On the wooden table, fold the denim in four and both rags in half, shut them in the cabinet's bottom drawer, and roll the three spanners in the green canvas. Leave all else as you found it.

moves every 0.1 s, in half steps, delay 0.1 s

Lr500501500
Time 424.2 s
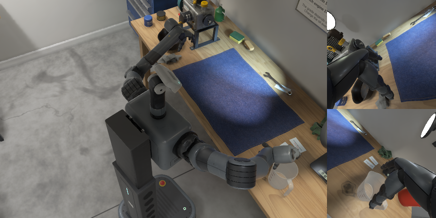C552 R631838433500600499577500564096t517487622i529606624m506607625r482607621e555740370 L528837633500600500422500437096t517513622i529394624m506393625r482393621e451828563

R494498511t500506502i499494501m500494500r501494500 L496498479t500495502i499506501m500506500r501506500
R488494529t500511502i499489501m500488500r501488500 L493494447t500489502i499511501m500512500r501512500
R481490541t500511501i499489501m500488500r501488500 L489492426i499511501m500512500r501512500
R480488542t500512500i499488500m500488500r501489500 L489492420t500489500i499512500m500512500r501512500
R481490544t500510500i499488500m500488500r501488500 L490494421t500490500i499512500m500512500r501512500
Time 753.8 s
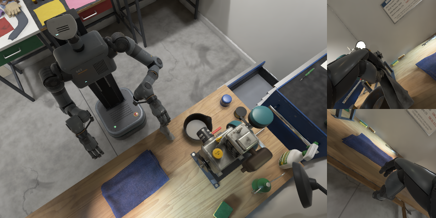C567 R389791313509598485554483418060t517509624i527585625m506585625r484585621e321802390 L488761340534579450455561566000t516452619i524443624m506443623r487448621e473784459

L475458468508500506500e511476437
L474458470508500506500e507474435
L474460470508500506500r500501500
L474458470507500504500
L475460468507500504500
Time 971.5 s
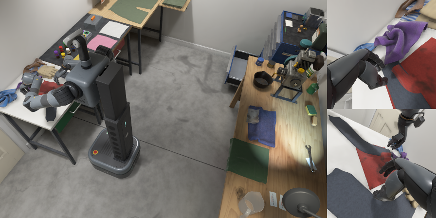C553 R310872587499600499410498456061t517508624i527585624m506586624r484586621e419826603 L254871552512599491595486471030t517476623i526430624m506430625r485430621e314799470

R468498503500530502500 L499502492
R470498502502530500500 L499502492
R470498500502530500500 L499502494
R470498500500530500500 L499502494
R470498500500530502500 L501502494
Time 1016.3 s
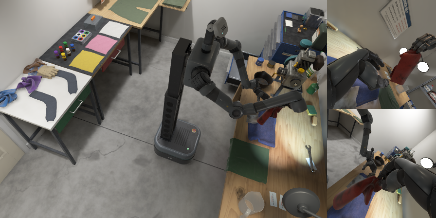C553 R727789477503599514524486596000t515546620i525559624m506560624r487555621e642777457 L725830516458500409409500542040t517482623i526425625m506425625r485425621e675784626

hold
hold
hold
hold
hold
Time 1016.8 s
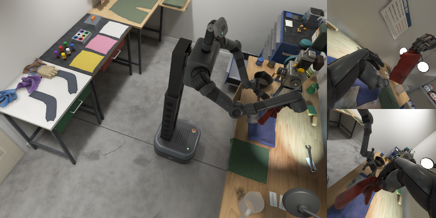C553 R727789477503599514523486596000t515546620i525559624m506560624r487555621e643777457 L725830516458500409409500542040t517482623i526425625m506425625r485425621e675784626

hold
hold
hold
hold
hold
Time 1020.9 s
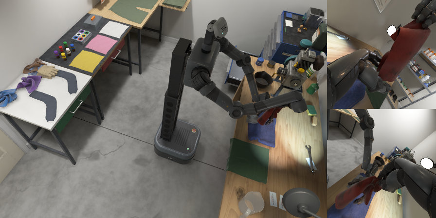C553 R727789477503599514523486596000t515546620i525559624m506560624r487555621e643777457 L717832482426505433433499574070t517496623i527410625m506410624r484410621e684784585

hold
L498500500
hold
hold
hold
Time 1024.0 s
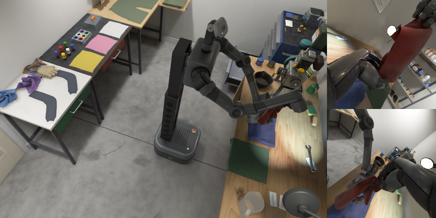C553 R727789477503599514523486596000t515546620i525559624m506560624r487555621e643777457 L718833480426506433433500574038t517481623i526427625m506426625r485426621e684785583

Lt500497500i500502500m500503500r500503500
Lt499500500m500501500
Lt500493499i500505499m500502499
Lt500499500i500501500m500501500
Lt501496500i500502500m500501500r500504500
Lt501487497i499507498m500505499r501507500
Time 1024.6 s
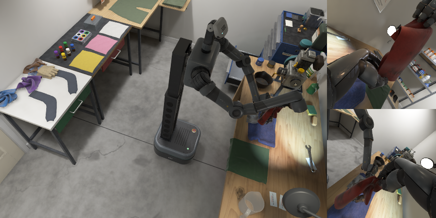C553 R727789477503599514523486596000t515546620i525559624m506560624r487555621e643777457 L718833480426506433433500574027t517475623i525433624m506431624r485430621e684785583

Lt500497500i500504500m500504500r500505500
Lt499498501i500503501m500504501r500503500
Lt499502502i500500501m500503501r500501500
Lt500499500m500501500r500503500
Lt502484495i499510497m500506498r501506500
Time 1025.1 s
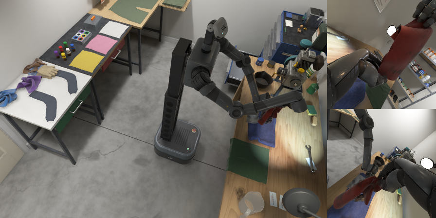C553 R727789477503599514523486596000t515546620i525559624m506560624r487555621e643777457 L718833480426506433433500574018t517471623i525437625m506435625r486436621e684785583

Lt503471489i499517494m500509496r501506500
Lt504468485i498519492m500511496
Lt503476488i499515494r500503500
Li499517493m500506498r500502500
Lt504477488r500502500
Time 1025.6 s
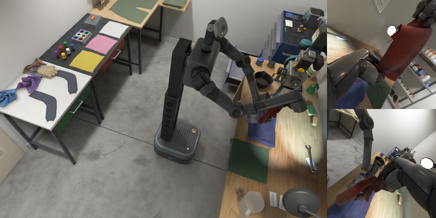C553 R727789477503599514523486596000t515546620i525559624m506560624r487555621e643777457 L718833480426506433433500574000t517457620i524442623m506443622r487443621e684785583

Li498519492m500507497r500502500
Lt504476488r500502500
Lr500502500
Li498520492m500508498r500502500
Lt505476487m500508497
Lt505475487i498521491m500509497
Lm500509496r500502500
Li498521490
Lt505474486m500509496
Li498522490
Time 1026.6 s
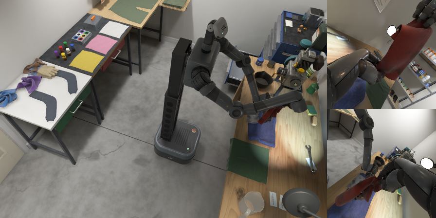C553 R727789477503599514523486596000t515546620i525559624m506560624r487555621e643777457 L718833480426506433433500574000t516456620i524443624m506444624r487449621e684785583

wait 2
R499502496503508506500 L503494508504498497500m500510496
R497506490506516511500 L506486515509496493500t505473486
R494508489508520515500 L507482519513494490500r500501500
R495506491508520515500 L505482520513494492500
R497506490506518515500 L506482517511494492500
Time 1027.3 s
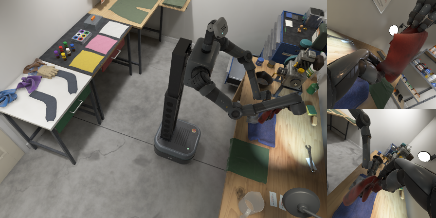C553 R726791475497598519535484592000t515546620i525559624m506560624r487555621e642778456 L720830483429514431430498571000t516456621i524443625m506445624r487449621e687780590

R496506488506518515500 L506482517511494490500i498523490
R494506487508520515500 L506484517513494490500
R494508489508520513500 L506484517513494492500m500510495
R494508489508518513500 L506484517511494492500t505472485r500501500
R494506489508518515500 L506484517511492492500m500510495
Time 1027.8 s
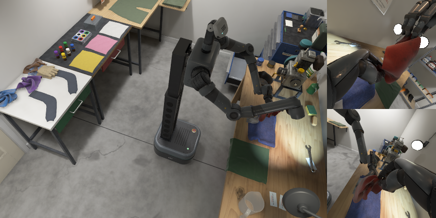C553 R724793473488596527554484583000t515546620i525559624m506560624r487555621e640781455 L722826488435528429426496567000t516457621i524443625m506445624r487450621e690772601

R494506489506518515500 L506484517511492492500
R496508488506518515500 L506484517511494490500i498523489
R496508488508520515500 L506484517513494490500
R494508489508520515500 L506484517513494492500
R494508487508518513500 L506484517511494492500
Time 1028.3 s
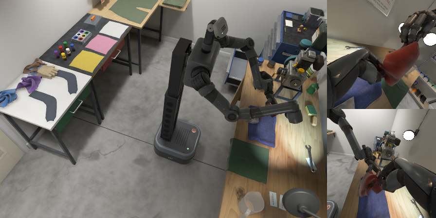C553 R723794470480591537570487570000t515546620i525559624m506560624r487555621e638783454 L724822493443541429421495561000t516457621i524443625m506445624r487451621e690765609

R494506489506518513500 L506484517511494492500
R494506489506520515500 L506482517513494492500
R494508489508520515500 L505482518513494492500
R494508489508518515500 L505484518511494492500
R494508489508516513500 L506486515511494492500
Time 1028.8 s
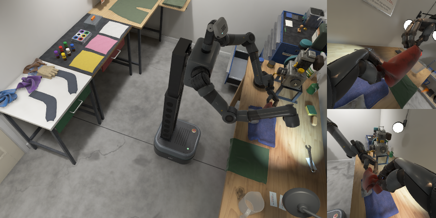C553 R721796467475584549584493554000t515546620i525559624m506560624r487555621e634787453 L726818498451554431417495555000t516457621i524443625m506445624r487451621e689756616

R495504493503510508500 L503492510507496495500
L500496502
hold
hold
hold
hold
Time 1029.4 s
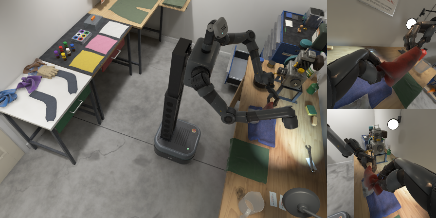C553 R721797466475582551586495550000t515546620i525559624m506560624r487555621e633788453 L727817499454557432415495553000t516457621i524443625m506445624r487451621e689754617

L500500498
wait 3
L500500500
Le498514502
Le497522505
Le495526505
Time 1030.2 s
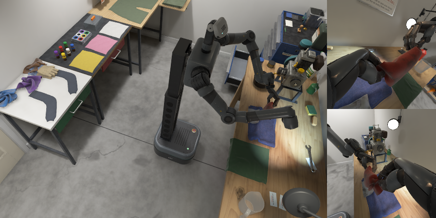C553 R720797466475582551586495551000t515546620i525559624m506560624r487555621e634788453 L727817499454557432416495553000t516457621i524443625m506445624r487451621e689755617

Le495524505
Le495522505
Le494528503
Le492530503
R500500500 Le492528503
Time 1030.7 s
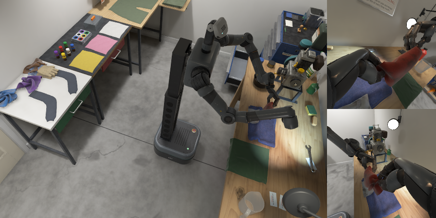C553 R720797466475582551586495551000t515546620i525559624m506560624r487555621e634788453 L727817499454557432415495553000t516457621i524443625m506445624r487451621e687761618

Le492532501
Le490530503
L500502500e492526501
Le494516501
hold
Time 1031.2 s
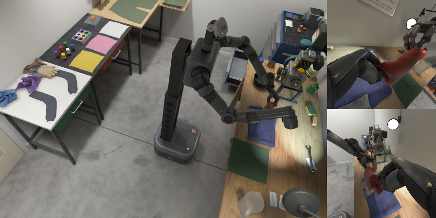C553 R721797466475582551586495551000t515546620i525559624m506560624r487555621e634788453 L727817499454557432415495553000t516457621i524443625m506445624r487451621e685769619

hold
hold
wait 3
Le504488499
Le508474499
Le510466499
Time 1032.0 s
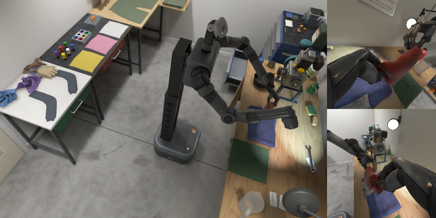C553 R721797466475582551586495551000t515546620i525559624m506560624r487555621e634788453 L727817499454557432416495553000t516457621i524443625m506445624r487451621e685769619

Le510464499
Le509472495
L500498500e507474495
Le506474497
Le507472495
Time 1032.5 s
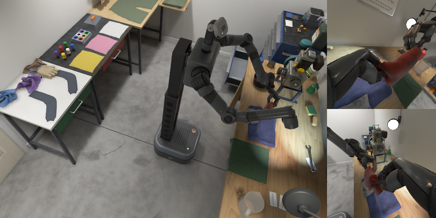C553 R721797466475582551586495551000t515546620i525559624m506560624r487555621e633788453 L727817499453557432416495553000t516457621i524443625m506445624r487451621e688761618

Le505474495
Le505478495
Le503476495
Le505476493
Le505472491
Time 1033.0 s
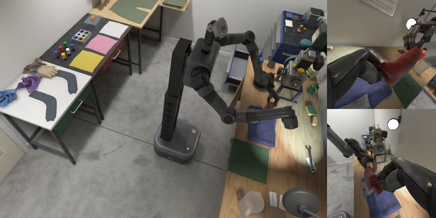C553 R721797466475582551586495551000t515546620i525559624m506560624r487555621e634788453 L727817499453557432416495553000t516457621i524443625m506445624r487451621e689754617

Le505478491
Re500498500 Le505476491
Le507472489
Re500500500 Le506468483
R500504500504504501500 L500494500506498497500e503470490
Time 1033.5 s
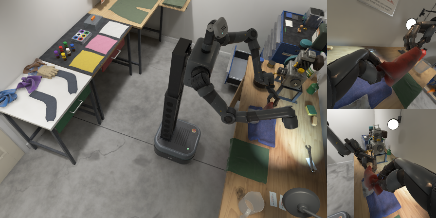C553 R721797466475582551586495551000t515546620i525559624m506560624r487555621e634788453 L727817499454557432415495553000t516457621i524443625m506445624r487451621e691746613

R498510502513512504500 L498482500513496494500e496488513
R496516503517518506500 L496472501519496491500e491508525
R496518503517520504500 L498468502519496489500e491510525
R497520505517520504500e478534515 L500468502519494489500e494502517
R499520504519520505500 L500468502519496491500e495490511
